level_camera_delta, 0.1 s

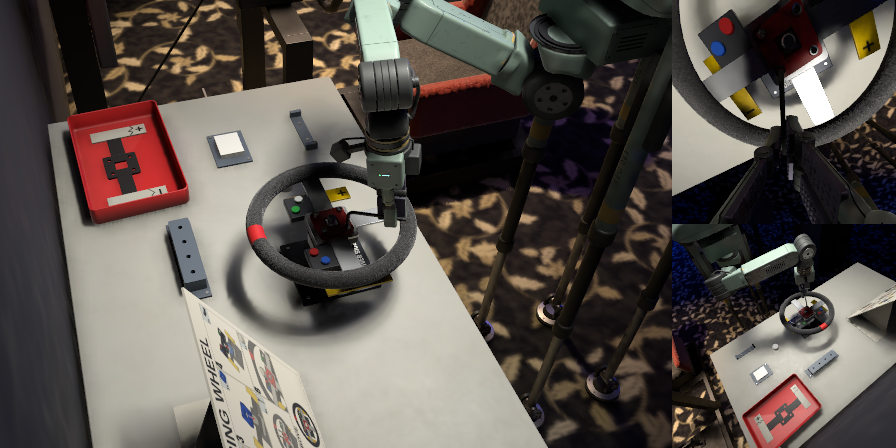R 119 838 847, 12 99 -1, 18 -1 98, 4. Base. Camera 1844, 3 71 70, 100 -4 0

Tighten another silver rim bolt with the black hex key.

R500502494498504501496
